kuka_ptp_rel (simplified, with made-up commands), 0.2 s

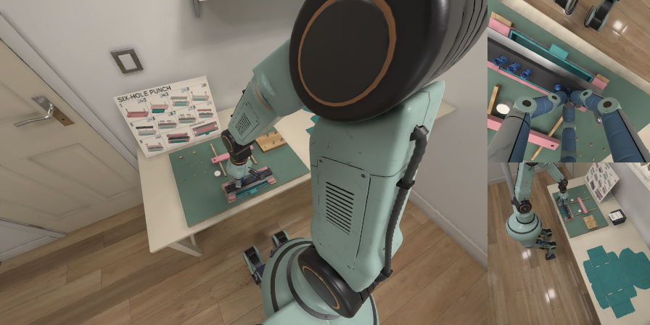R joints -9 11 131 -3 29 -78, 329 56 878, 0 0 -100, 1 100 0, 8, tips 0 -12 146, 10 5 147, -11 6 146. Torso joints 233. Base. Head -26 56. Camera 39 179 1469, 51 -25 -83, -44 -90 0

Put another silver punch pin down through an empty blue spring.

PTP_REL {A1 0.01, A2 0.51, A3 0.09, A4 -0.05, A5 -0.60, A6 0.04}
GRIP(0.0)
